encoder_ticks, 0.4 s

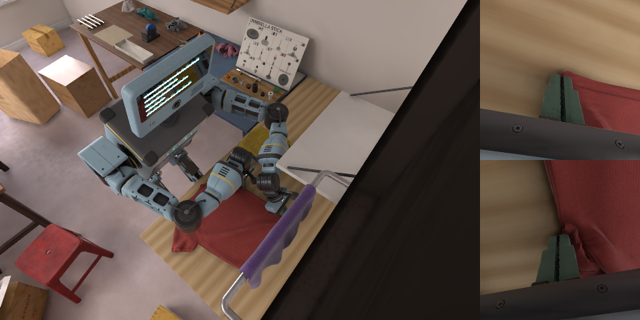R joints 112 -3 -89 94 -101 93 -84, 396 104 800, 1 -1 -100, 0 -100 1, 2. L joints 115 24 -94 90 -124 74 -105, 637 91 802, 48 1 -88, 4 -100 0, 2. Torso joints 331. Base. Camera 798 -365 1854, -38 44 -81, 79 62 -4
3319,2009,1032,3113,903,3102,1098,2,3360,2316,982,3073,635,2893,851,2,331,0,0,2048

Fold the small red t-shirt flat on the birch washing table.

3339,2004,1065,3142,929,3117,1127,4,3360,2316,982,3073,635,2893,851,1,331,0,0,2048
